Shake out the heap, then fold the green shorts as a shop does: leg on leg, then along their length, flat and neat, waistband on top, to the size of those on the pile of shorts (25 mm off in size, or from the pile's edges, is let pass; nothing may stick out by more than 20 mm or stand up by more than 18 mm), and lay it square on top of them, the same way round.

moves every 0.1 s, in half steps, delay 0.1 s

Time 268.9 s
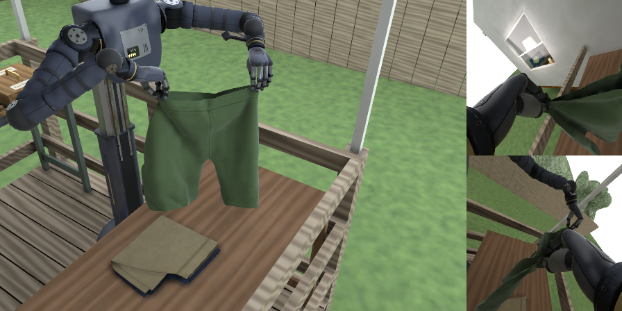C536 R441667562521597516577474558000t516542624i521551626m505548626r488547622l472549609e347665525 L519666577499592461482538591000t515462625i521449626m505452626r488453622l472451609e519651696

hold
hold
R501496503
hold
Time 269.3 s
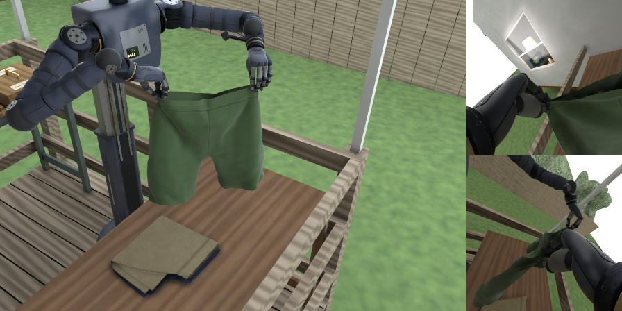C536 R441666562521597515577474558000t516542624i521551626m505548626r488547622l472549609e347665525 L520667578499592461482538591000t515462625i521449626m505452626r488453622l472451609e519651696

hold
R498496499
Re505508498 Le501506498
Re509514496 Le502510496
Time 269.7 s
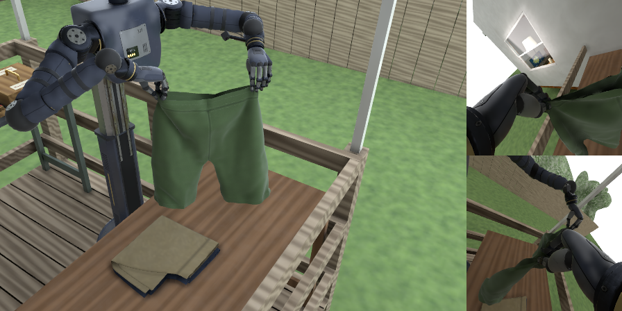C536 R441666562521597515577474558000t516542624i521551626m505548626r488547622l472549609e347665525 L519666577499592461483538591000t515462625i521449626m505452626r488453622l472451609e519652696

Re512516495 Le502514496
R500494500e513518496 Le503516495
Re514520494 L498494499e501518494
Re517524493 Le502520492
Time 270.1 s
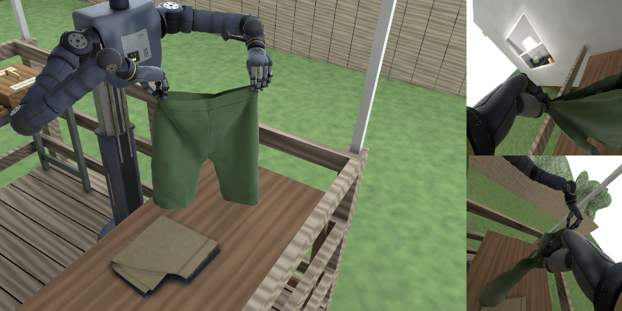C536 R441666562521597515577474558000t516542624i521551626m505548626r488547622l472549609e350669523 L519666577499592461482538591000t515462625i521449626m505452626r488453622l472451609e519655695

Re520526492 Le502522492
Re522526493 Le502522492
Re520524492 Le501520494
Re522524493 Le502522492
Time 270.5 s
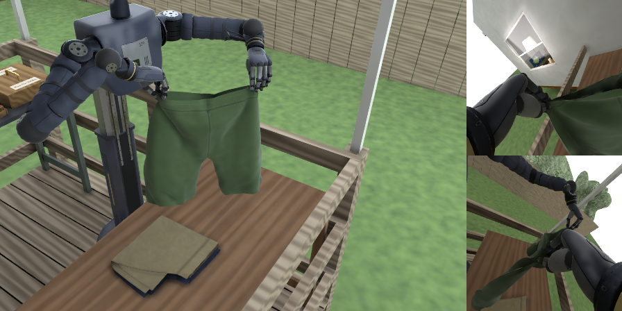C536 R441666562521597516577474558000t516542624i521551626m505548626r488547622l472549609e354674522 L519666577499592461483538591000t515462625i521449626m505452626r488453622l472451609e519660693

Re522524493 Le500524491
Re522522493 Le500522491
Re522522493 Le500522491
Re521520495 Le500520491
